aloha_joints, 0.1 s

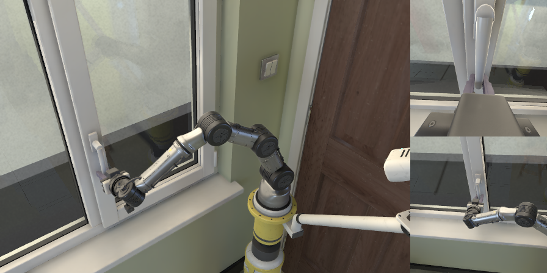R joints -5 26 25 75 -79 70 123, 551 -170 1054, 26 -90 -35, -96 -26 -3, 17. Camera 561 825 1908, -28 -75 -60, -94 35 0
[-0.093, 0.448, 0.429, 1.316, -1.373, 1.221, 2.152, 0.21]

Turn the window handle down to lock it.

[-0.089, 0.457, 0.430, 1.298, -1.401, 1.190, 2.184, 0.00]
